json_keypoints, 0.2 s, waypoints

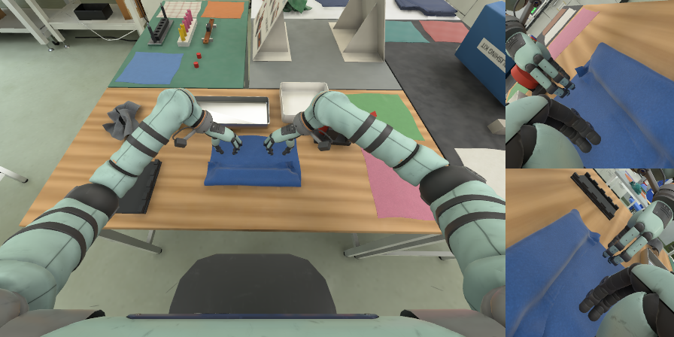R 487 -81 861, 0 3 -100, 8 100 3, 28, tips 13 19 104, 18 59 105, 4 61 105. L 491 79 860, -1 -4 -100, -1 100 -4, 27, tips 13 -20 104, 17 -59 105, 4 -60 105. Base. Head 0 52. Camera 135 0 1348, 51 0 -86, 0 -100 0
{"right": {"points": [486.9, -84.5, 980.7, 484.8, -104.7, 860.1, 488.7, -56.9, 861.5], "thumb": [12.9, 19.5, 103.9], "index": [17.6, 59.3, 104.8], "middle": [3.5, 60.8, 104.9]}, "left": {"points": [492.1, 83.6, 979.5, 490.6, 102.9, 858.8, 491.3, 55.6, 860.5], "thumb": [13.0, -19.7, 104.3], "index": [17.4, -58.8, 105.3], "middle": [3.7, -60.5, 105.0]}, "base": [0.0, 0.0, 0.000], "head": [-0.001, 0.900]}

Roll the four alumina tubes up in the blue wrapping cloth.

{"right": {"points": [508.3, -99.6, 982.1, 506.6, -115.1, 861.4, 509.2, -74.6, 862.9], "thumb": [12.9, 18.5, 104.0], "index": [17.6, 60.3, 104.8], "middle": [3.5, 60.8, 105.9]}, "left": {"points": [512.5, 96.3, 979.9, 512.3, 115.9, 858.9, 512.1, 66.0, 861.1], "thumb": [13.2, -18.1, 104.2], "index": [17.4, -60.6, 105.2], "middle": [2.7, -60.6, 105.0]}, "base": [0.0, -0.1, 0.000]}
